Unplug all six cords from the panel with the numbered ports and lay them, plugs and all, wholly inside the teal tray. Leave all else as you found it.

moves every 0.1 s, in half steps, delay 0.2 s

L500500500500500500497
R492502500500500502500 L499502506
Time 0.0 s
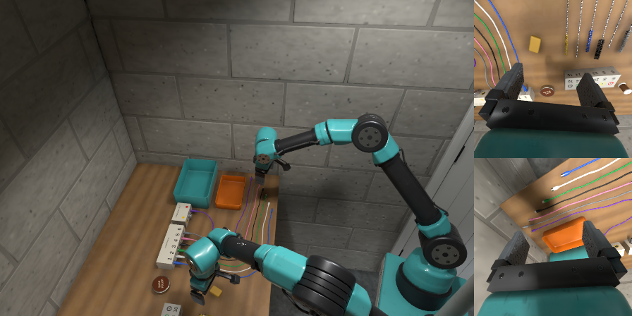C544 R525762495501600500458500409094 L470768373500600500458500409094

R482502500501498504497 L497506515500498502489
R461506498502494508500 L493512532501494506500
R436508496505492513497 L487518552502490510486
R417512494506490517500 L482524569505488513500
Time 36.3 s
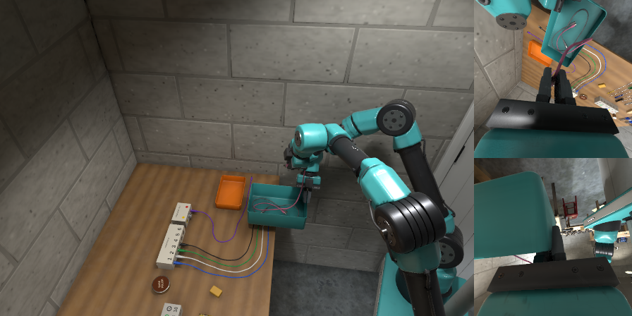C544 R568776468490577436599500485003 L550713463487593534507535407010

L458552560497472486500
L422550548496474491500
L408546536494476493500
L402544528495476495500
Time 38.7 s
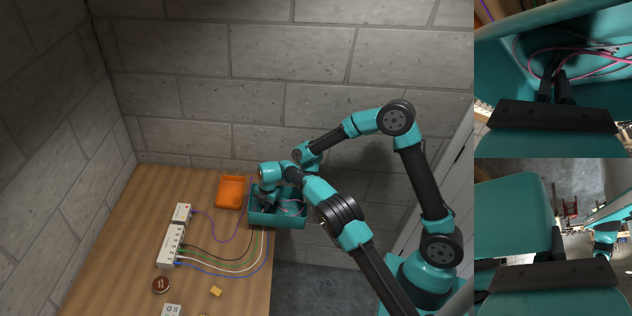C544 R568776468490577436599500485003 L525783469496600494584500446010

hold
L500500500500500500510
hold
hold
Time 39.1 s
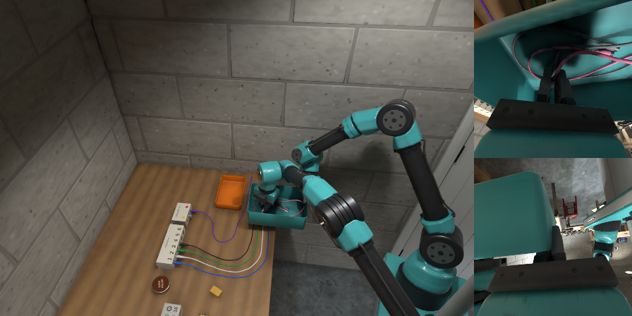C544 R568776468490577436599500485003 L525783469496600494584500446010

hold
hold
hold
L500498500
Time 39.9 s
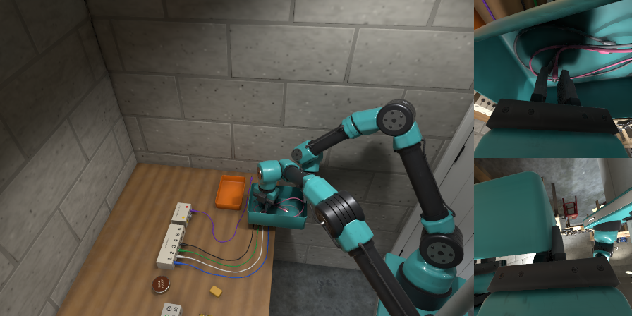C544 R568776468490577436599500485003 L524780469496600494584500446020

L465418491498508502500
L448432479497516505500
L428462462496522509500
L416492451494528511500
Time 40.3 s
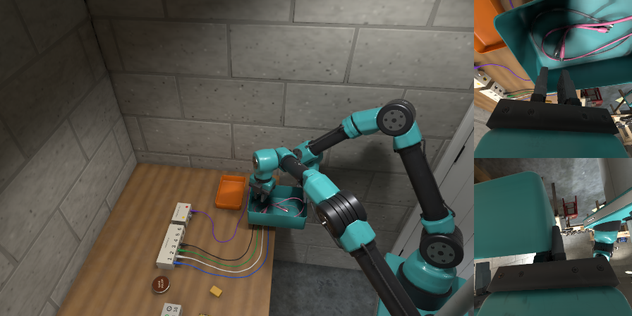C544 R568776468490577436599500485003 L517763467494600494581501441020

L415510449494532511500
L415510449495534513500
L415508447495532513500
L415508449494532511500
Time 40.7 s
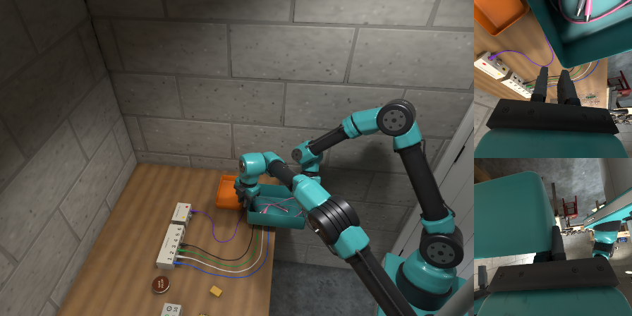C544 R568776468490577436599500485003 L498763456483598493564505424020

L413510449494532511500
L415508449495532513500
L415508449495532513500
L418510450495532513500
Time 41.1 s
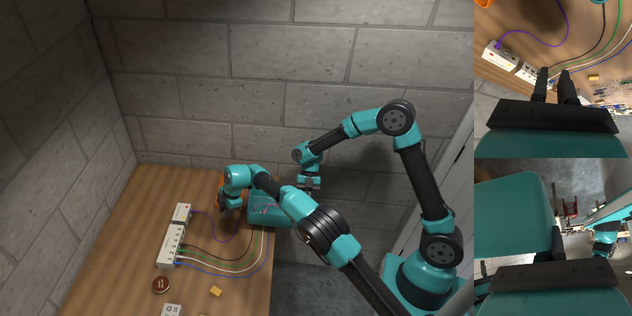C544 R568776468490577436599500485003 L479765444473596494543506410020

L421516456495532513500
L424524463495532513500
L430540472494532511500
L439552483494530511500
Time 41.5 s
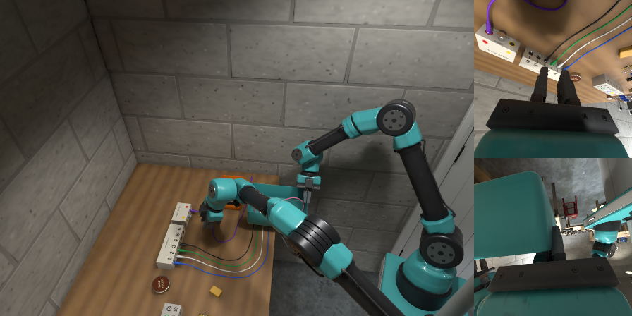C544 R568776468490577436599500485003 L461768434463593498519505402020

L450566495495530513500
L456578503497532513500
L460578507498526509500
L465574508497520507500
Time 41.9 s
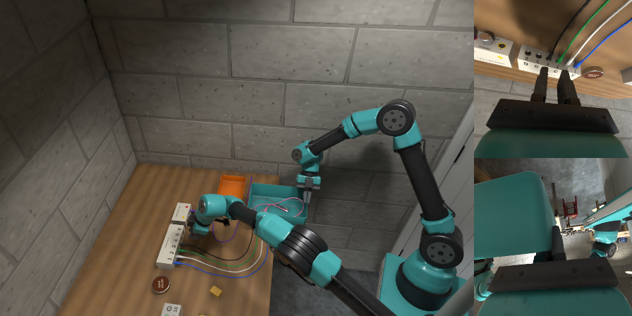C544 R568776468490577436599500485003 L449782432455589504495502400020

L471558508499510506500
L477544505
L480536502500500500500
L484526503
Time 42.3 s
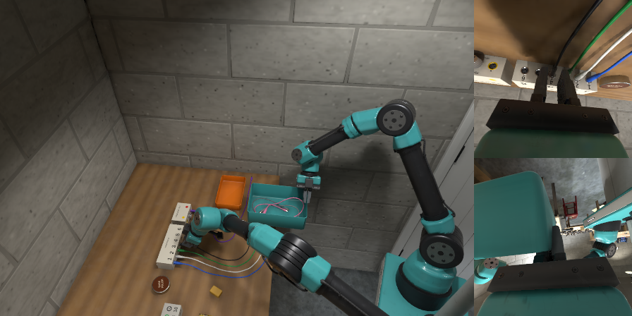C544 R568776468490577436599500485003 L442796434452587507485500401020

L493514504
hold
hold
L500500500500500500480
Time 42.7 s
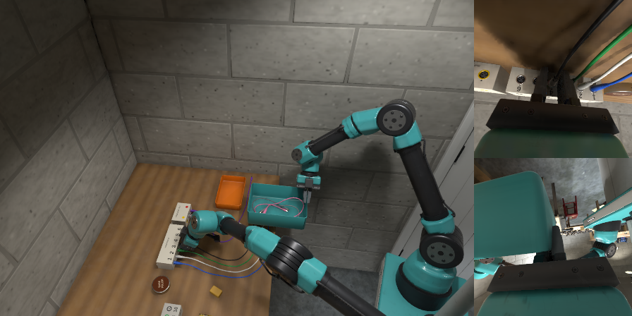C544 R568776468490577436599500485003 L440799434452588507485500401020

hold
hold
hold
L502500502
L513500501
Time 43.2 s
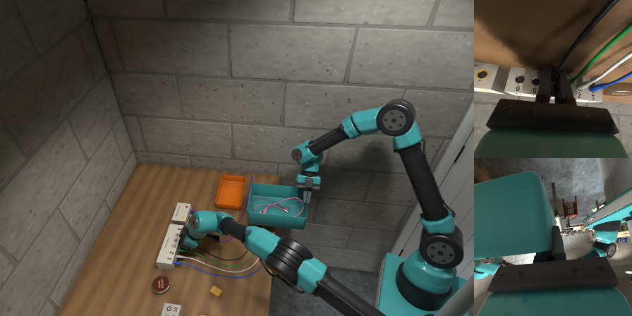C544 R568776468491577436599500485003 L440799434452588507486500401010

L524498499500502502500
L534482497502504502500
L532458497505506503500
L522428497508508507500
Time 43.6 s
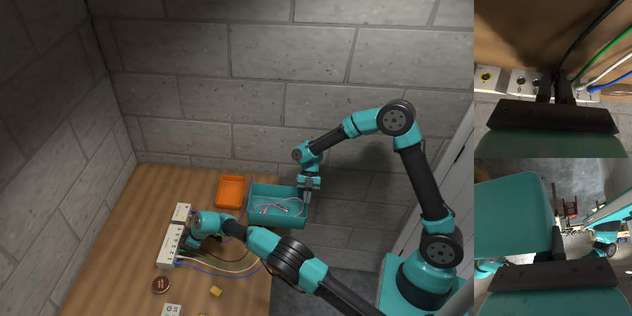C544 R568776468490576436599500485003 L444798433451587508484501401010

L514406499508512510500
L519394504511514512500
L529398512510514510500
L539400518510514510500
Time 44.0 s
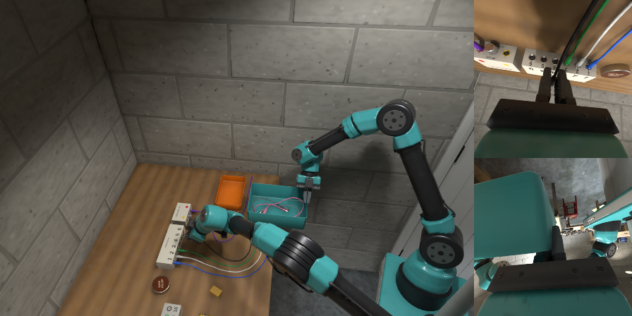C544 R568776468491576436599500485003 L449778434446582518476506403010

L544400523511512512500
L546404523511512512500
L546406525510514510500
L544406525510514510500
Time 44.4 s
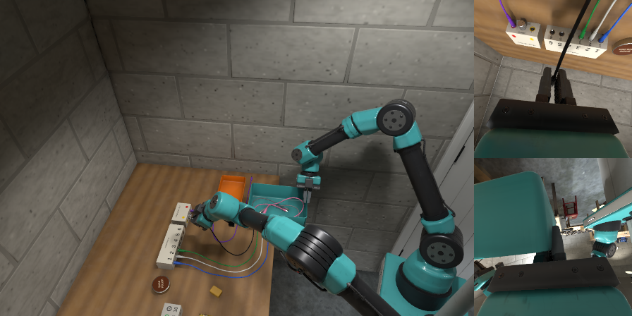C544 R568776468491576436599500485003 L458756438441575530466510407010

L549402526511514512500
L546404523511514512500
L546404525511514512500
L546404525511512512500
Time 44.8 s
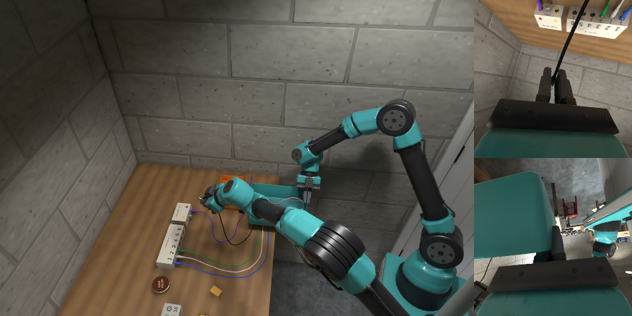C544 R568776468490576436599500485003 L469735444439567542455514412010

L549402526511514512500
L548404524510514510500
L548402524512514510500
L548402524513514512500
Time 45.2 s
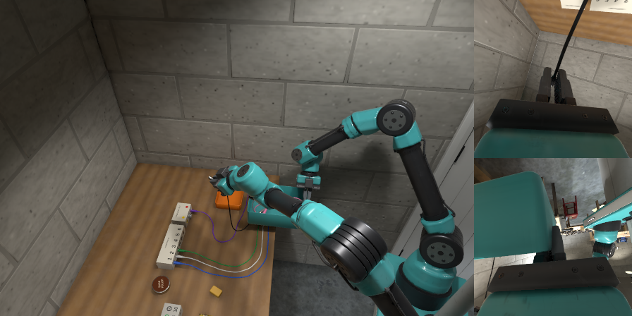C544 R568776468491577436599500485003 L479714449438558553445517418010

L548404524511514512500
L548404524511512512500
L546404523511512512500
L548402524511514512500
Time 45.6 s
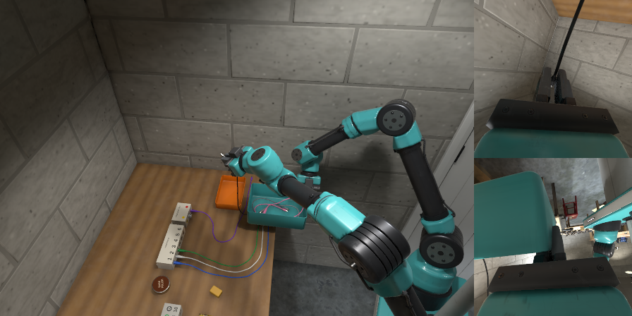C544 R568776468491577436599500485003 L490692455439548564436518425010

L548404524511514512500
L548404524511514512500
L548402524511514512500
L548402524511512512500
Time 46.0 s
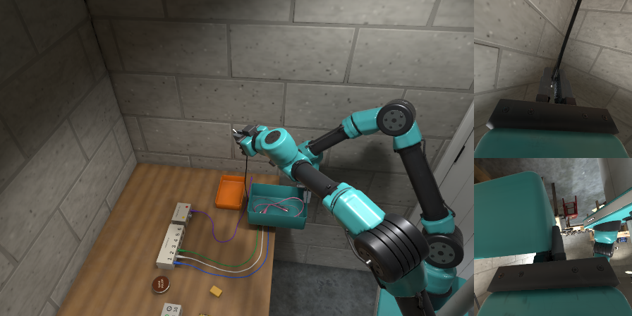C544 R568776468491577436599500485003 L501671460443537573427517434010

L548404524511512512500
L548402524511514512500
L548402522511514512500
L550404524511512512500
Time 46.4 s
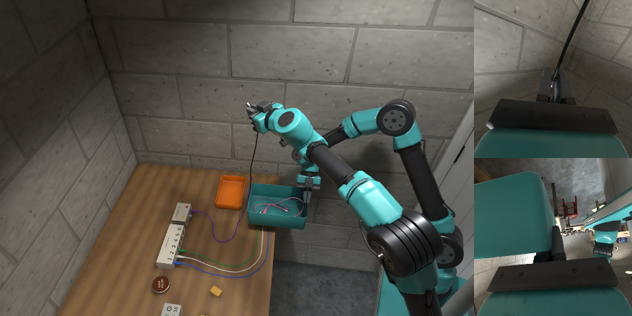C544 R568776468491577436599500485003 L512649465448525582419515443010

L550404524511512512500
L548404524510514510500
L550402522511514512500
L548408522509512512500
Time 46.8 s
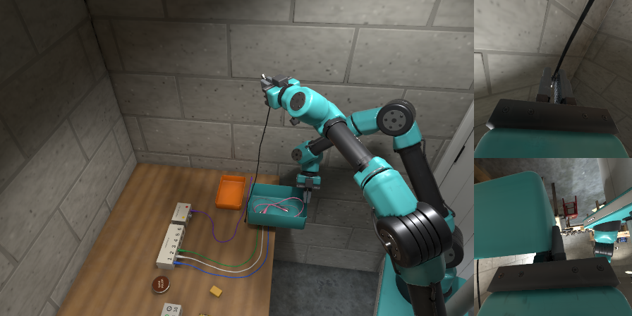C544 R568776468491577436599500485003 L522627471455514588413512453010

L543416519508510510500
L532438514508508507500
L520458508505506505500
L508482507
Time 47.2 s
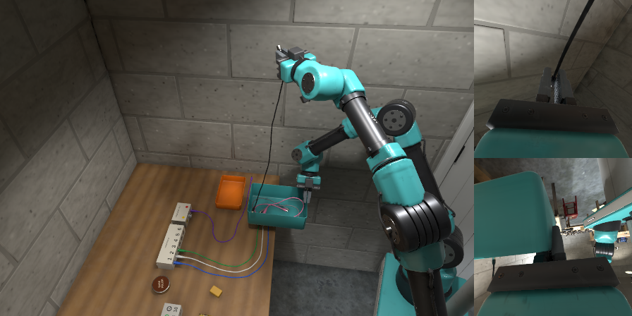C544 R568776468490577436599500485003 L532610475461505592408508461010

L502494502
hold
hold
hold
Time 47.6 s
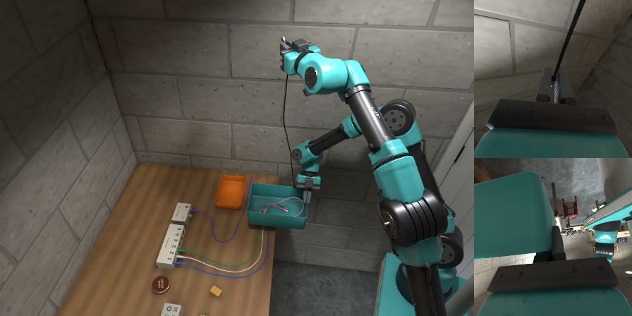C544 R568776468490577436599500485003 L533607475462504593408508462010

hold
hold
hold
hold
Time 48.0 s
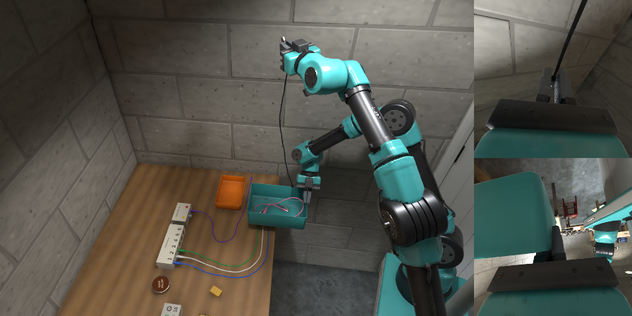C544 R568776468490577436599500485003 L533607475462504593408508462010

hold
hold
hold
hold
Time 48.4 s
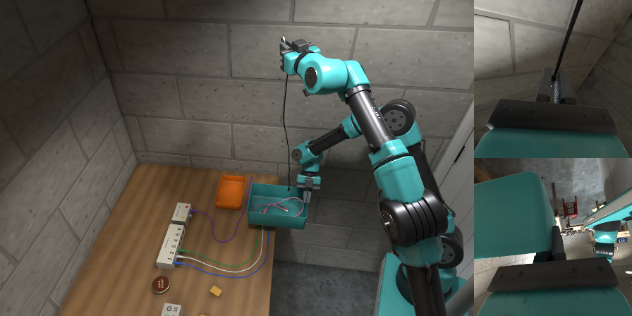C544 R568776468490577436599500485003 L533607475462504593408508462010

hold
hold
hold
hold
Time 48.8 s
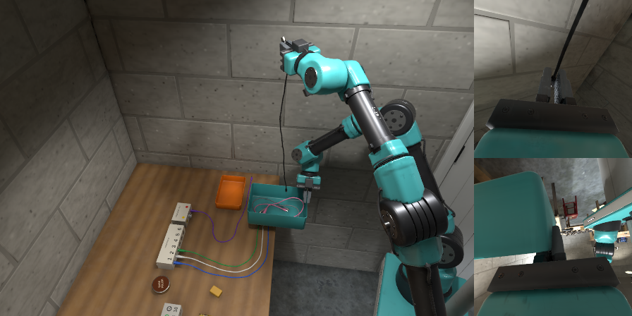C544 R568776468490577436599500485003 L533607475462504593408508462010

hold
hold
hold
hold
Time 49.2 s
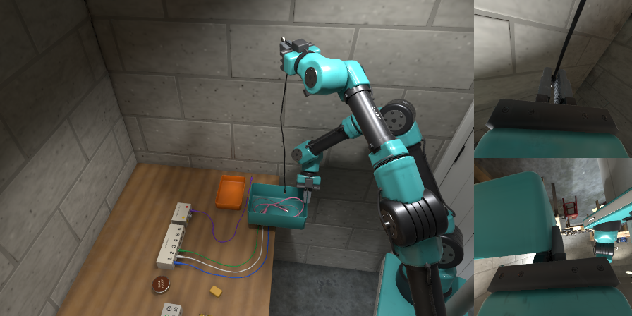C544 R568776468490577436599500485003 L533607475462504593408508462010

hold
hold
hold
hold
